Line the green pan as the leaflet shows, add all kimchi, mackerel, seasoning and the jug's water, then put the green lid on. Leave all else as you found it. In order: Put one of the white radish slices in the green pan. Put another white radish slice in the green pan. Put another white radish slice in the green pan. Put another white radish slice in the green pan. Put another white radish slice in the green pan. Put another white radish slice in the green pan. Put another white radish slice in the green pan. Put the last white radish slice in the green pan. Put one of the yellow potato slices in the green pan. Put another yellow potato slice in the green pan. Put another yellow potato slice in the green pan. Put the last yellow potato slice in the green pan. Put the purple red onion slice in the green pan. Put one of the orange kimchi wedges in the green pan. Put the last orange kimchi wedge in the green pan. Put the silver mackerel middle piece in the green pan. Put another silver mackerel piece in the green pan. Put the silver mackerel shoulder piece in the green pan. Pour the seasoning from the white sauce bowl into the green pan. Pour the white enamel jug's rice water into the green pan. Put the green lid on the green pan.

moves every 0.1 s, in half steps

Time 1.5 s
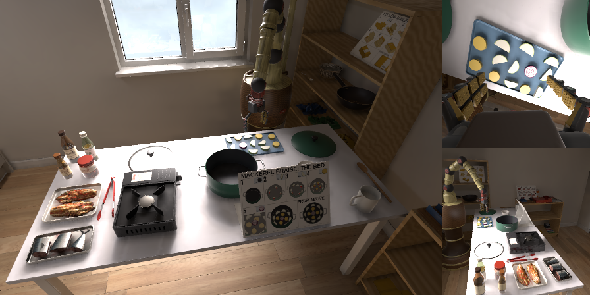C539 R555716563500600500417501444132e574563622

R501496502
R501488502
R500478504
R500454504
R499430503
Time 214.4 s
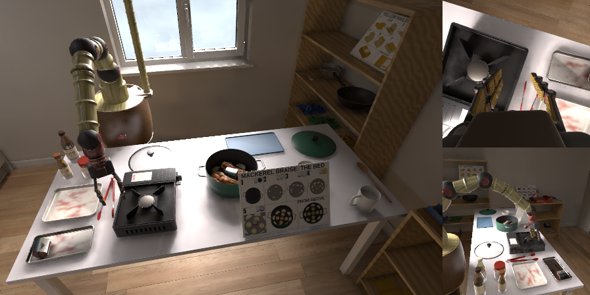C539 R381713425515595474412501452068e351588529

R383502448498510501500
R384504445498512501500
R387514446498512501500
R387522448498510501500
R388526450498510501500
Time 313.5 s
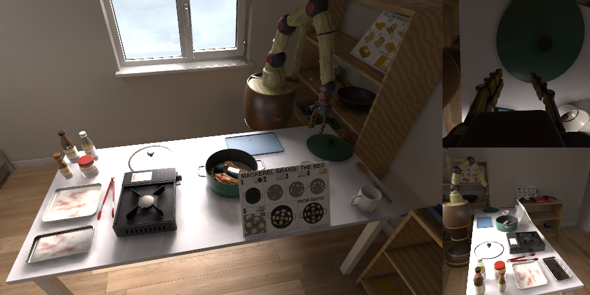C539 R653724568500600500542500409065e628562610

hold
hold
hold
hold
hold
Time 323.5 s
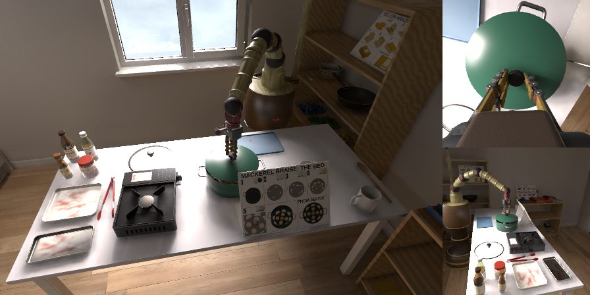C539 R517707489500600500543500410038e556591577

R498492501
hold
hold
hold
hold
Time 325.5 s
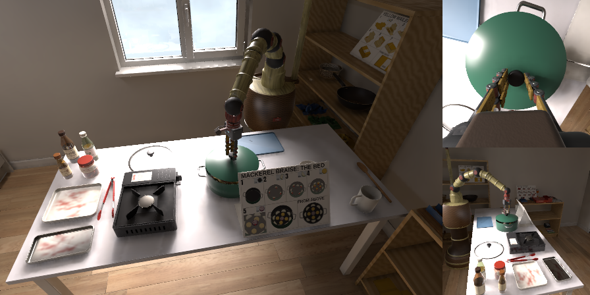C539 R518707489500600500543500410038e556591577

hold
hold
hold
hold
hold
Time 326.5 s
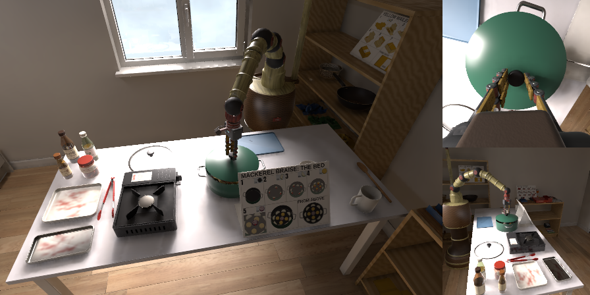C539 R518707489500600500543500410038e556591577

hold
hold
hold
hold
hold
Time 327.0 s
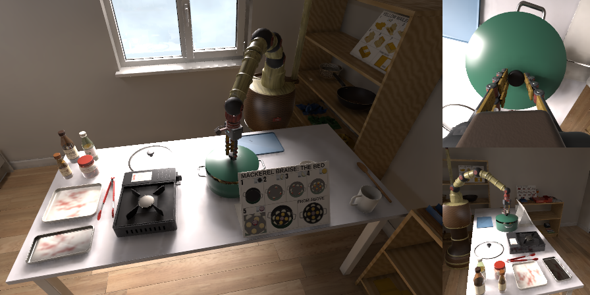C539 R518707489500600500543500410038e556591577

hold
hold
hold
hold
hold
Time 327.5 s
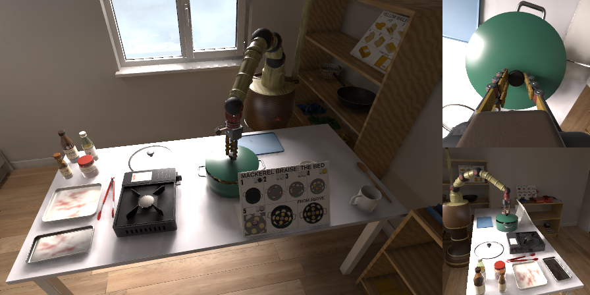C539 R518707489500600500543500410038e556591577

hold
hold
hold
hold
hold
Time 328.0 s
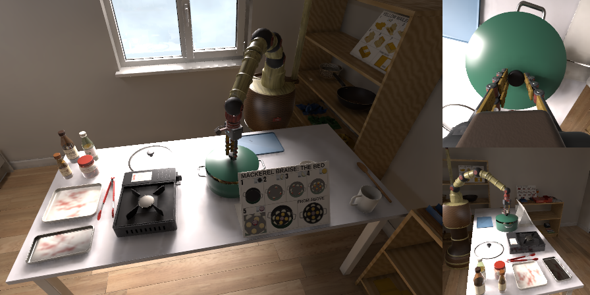C539 R518707489500600500543500410038e556591577

hold
hold
hold
hold
hold
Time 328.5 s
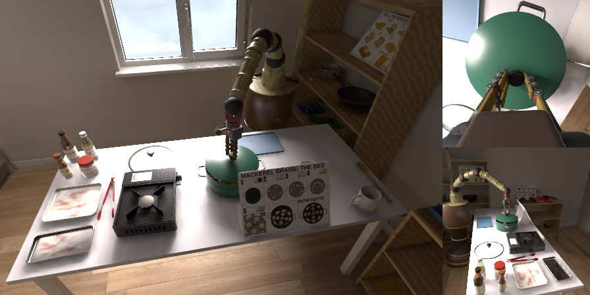C539 R518707489500600500543500410038e556591577

hold
hold
R502496504
R502502504
R501510502
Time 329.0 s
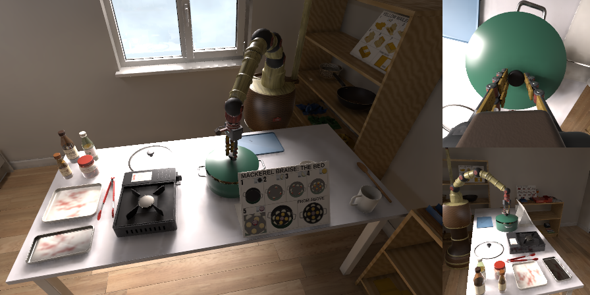C539 R518708489500600500543500410038e556591576

R501516502
R502516504
R502514504
R502508504
R501502502
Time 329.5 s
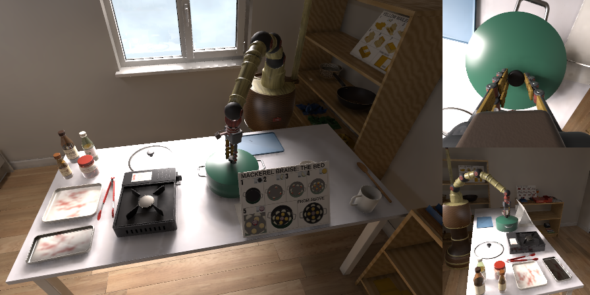C539 R517713489500600500543500410038e555594575

R502498504
hold
hold
hold
hold
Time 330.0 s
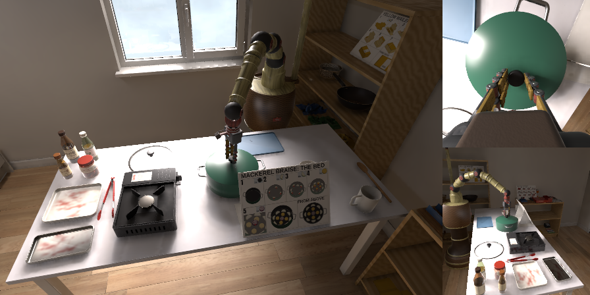C539 R517713489500600500543500410038e555594575

hold
hold
hold
hold
hold
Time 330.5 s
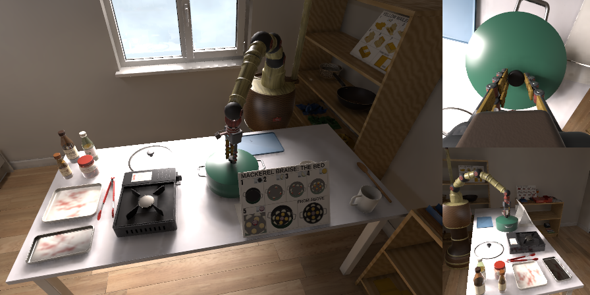C539 R517713489500600500543500410038e555594575

hold
hold
R502502504500500500527
hold
hold
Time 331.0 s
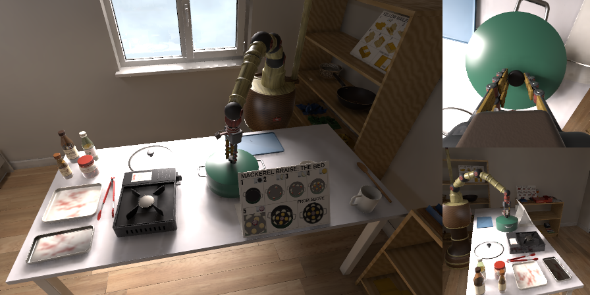C539 R517713489500600500543500410038e555595575

hold
hold
hold
R501492502
hold
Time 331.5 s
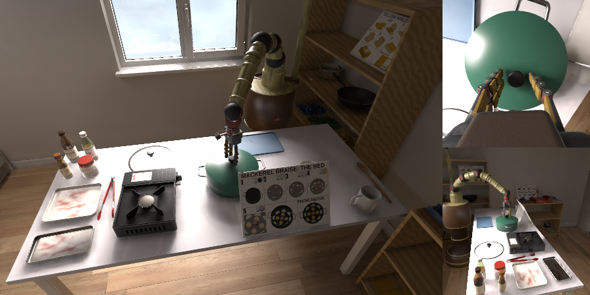C539 R517714489500600500543500410065e555595575

hold
hold
R501494502500500500515
R501484502
R502468504
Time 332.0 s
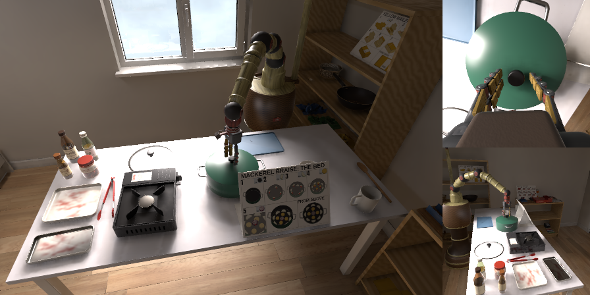C539 R517712489500600500543500410065e555594575

R502444504
R502422504
R501406502
R501400502
R501404502
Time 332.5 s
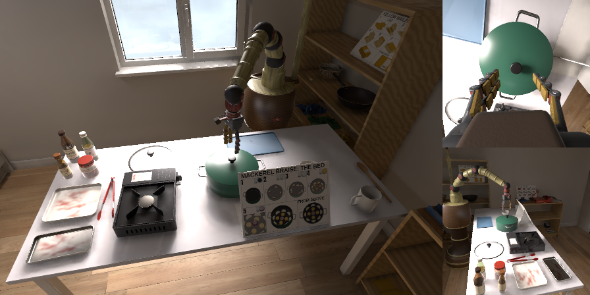C539 R517690489500600499543499410080e557585580

R501416502
R502438504
R501460502
R501480502
hold
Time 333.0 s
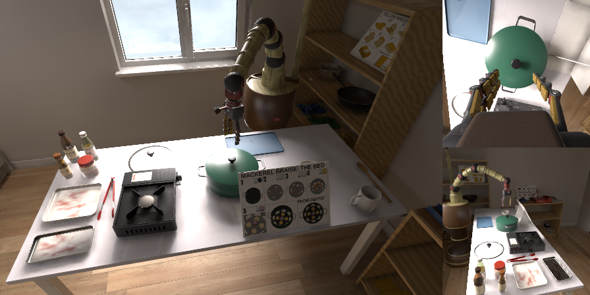C539 R517679489500600500543500410080e559580582

hold
hold
hold
hold
R504496503
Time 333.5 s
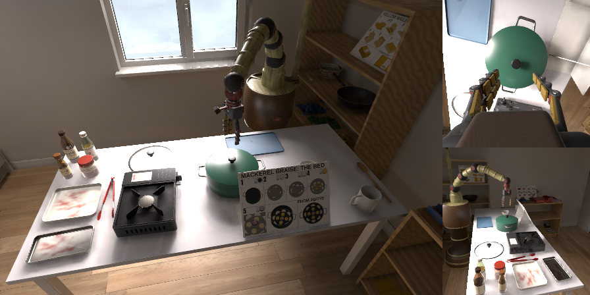C539 R517679489500600500543500410080e559580582

hold
hold
hold
hold
hold
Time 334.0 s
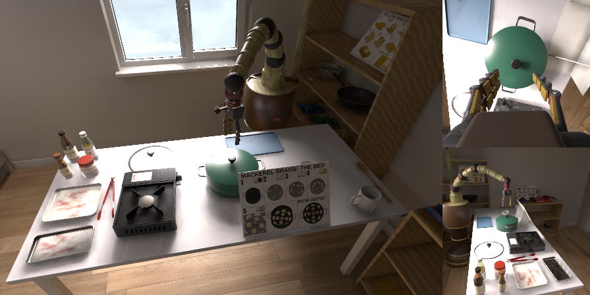C539 R517679489500600500543500410080e559580582

hold
hold
hold
hold
hold
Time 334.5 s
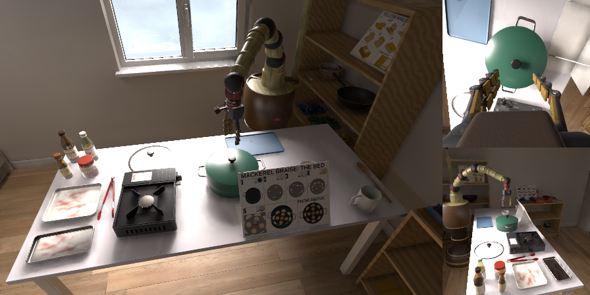C539 R517679489500600500543500410080e559580582

hold
hold
hold
hold
hold
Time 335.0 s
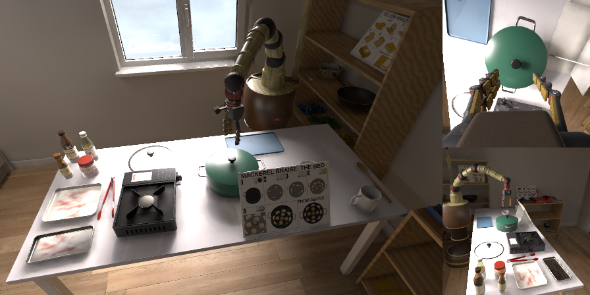C539 R517679489500600500543500410080e559580582

hold
hold
hold
hold
hold
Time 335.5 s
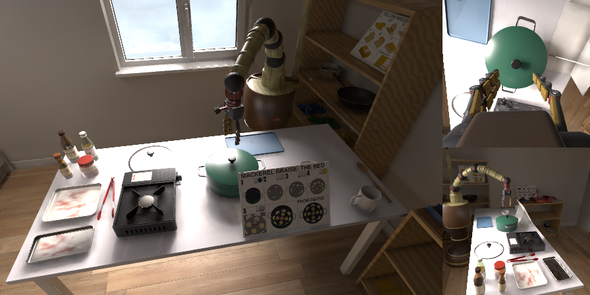C539 R517679489500600500543500410080e559580582

hold
hold
hold
hold
hold
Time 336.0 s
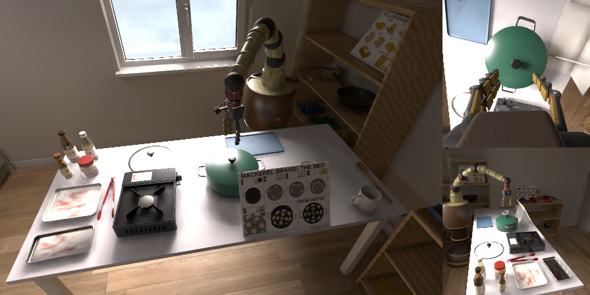C539 R517679489500600500543500410080e559580582

hold
hold
hold
hold
hold
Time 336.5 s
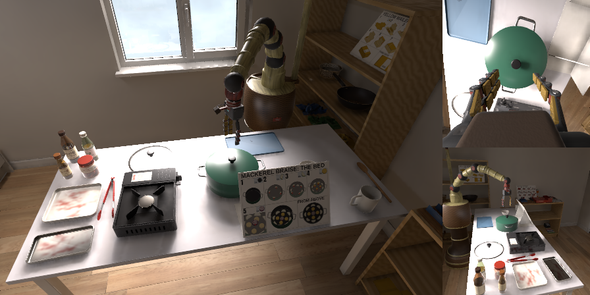C539 R517679489500600500543500410080e559580582

hold
hold
hold
hold
hold
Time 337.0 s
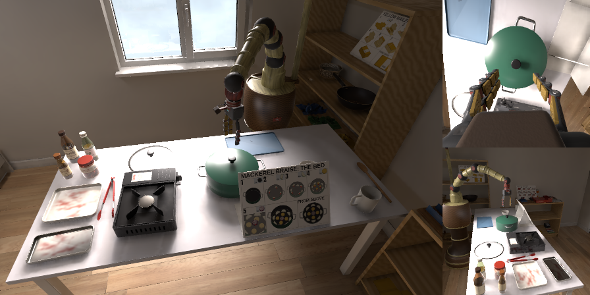C539 R517679489500600500543500410080e559580582

hold
hold
hold
hold
hold
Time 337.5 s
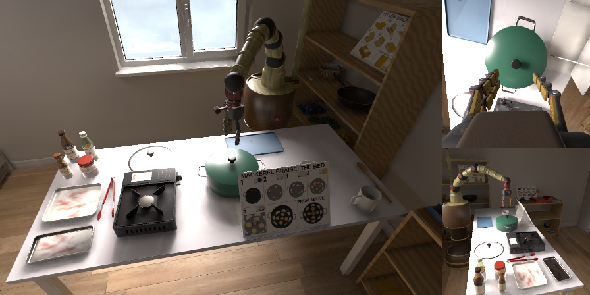C539 R517679489500600500543500410080e559580582

hold
hold
hold
hold
hold
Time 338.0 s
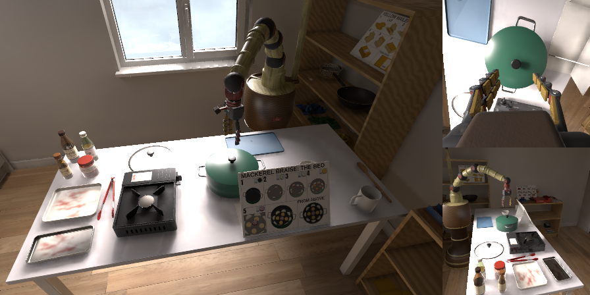C539 R517679489500600500543500410080e559580582

hold
hold
hold
hold
hold
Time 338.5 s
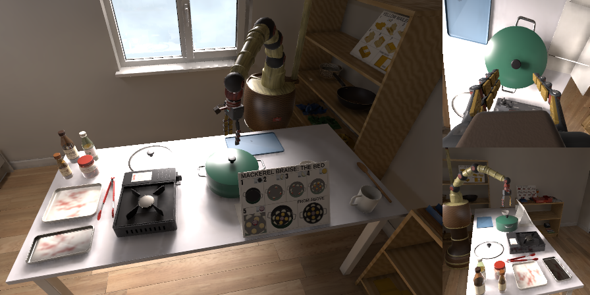C539 R517679489500600500543500410080e559580582

hold
hold
hold
hold
hold
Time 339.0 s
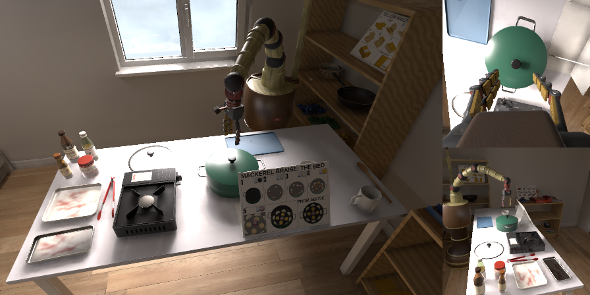C539 R517679489500600500543500410080e559580582

hold
hold
hold
hold
hold
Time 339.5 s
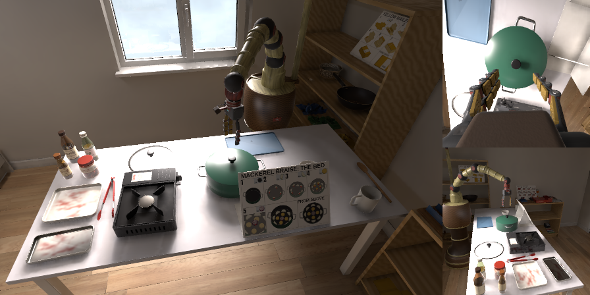C539 R517679489500600500543500410080e559580582

hold
hold
hold
hold
hold
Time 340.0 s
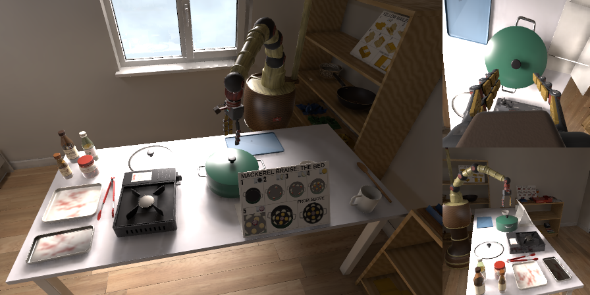C539 R517679489500600500543500410080e559580582

hold
hold
hold
hold
hold
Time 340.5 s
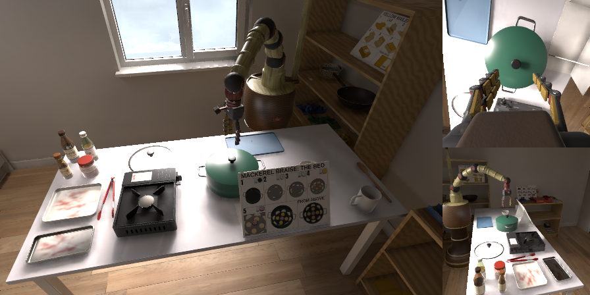C539 R517679489500600500543500410080e559580582

hold
hold
hold
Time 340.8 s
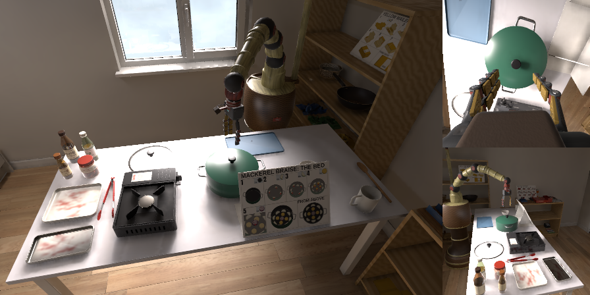C539 R517679489500600500543500410080e559580582

hold
hold
hold
hold
hold
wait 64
done
